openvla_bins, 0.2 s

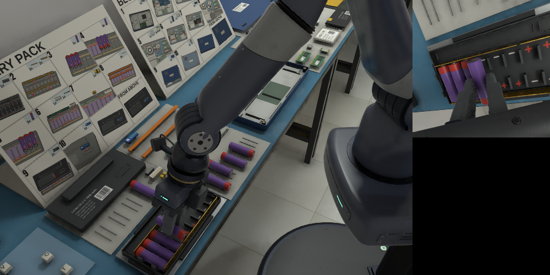R -66 167 767, -23 81 54, 50 -37 78, 17. Camera 687, -1 -74 -68

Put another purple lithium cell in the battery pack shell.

128 131 132 128 128 128 0
